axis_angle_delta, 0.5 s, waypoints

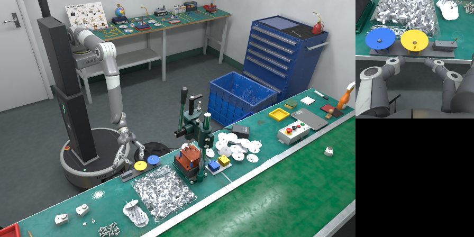R -64 -757 775, -16 -80 -57, -98 17 3, 44, tips 0 -35 176, 30 125 157, 0 32 178, -30 125 157. Base. Camera -636 -1694 1937, 55 57 -62, 73 -68 3

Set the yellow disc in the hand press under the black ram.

position: -0.4 -3.1 -0.3; gripper: 4.4; thumb: 0.0 0.0 0.1; index: 0.0 0.0 0.0; middle: 0.0 0.0 0.0; ring: 0.0 0.0 0.0
base: 0.0 0.0 0.0
